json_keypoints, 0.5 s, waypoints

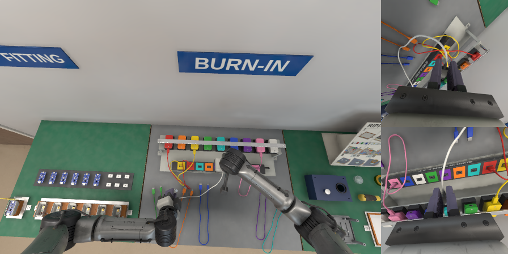R 314 -149 179, 0 0 -100, 4 100 0, 11. L 202 85 169, 61 2 -79, 71 43 56, 15. Base. Head 0 69. Camera 216 0 940, 36 0 -93, 0 -100 0
{"right": {"points": [313.6, -149.8, 298.9, 313.0, -165.0, 178.8, 314.2, -133.6, 179.0]}, "left": {"points": [128.7, 83.4, 263.3, 214.6, 93.0, 178.3, 189.9, 77.9, 158.8]}, "base": [0.0, 0.0, 0.000], "head": [-0.001, 1.199]}

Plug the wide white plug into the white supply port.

{"right": {"points": [314.1, -149.3, 298.8, 313.7, -159.3, 178.8, 314.5, -138.8, 178.8]}, "left": {"points": [108.6, 59.9, 261.2, 209.4, 62.7, 195.5, 197.2, 65.6, 179.9]}}
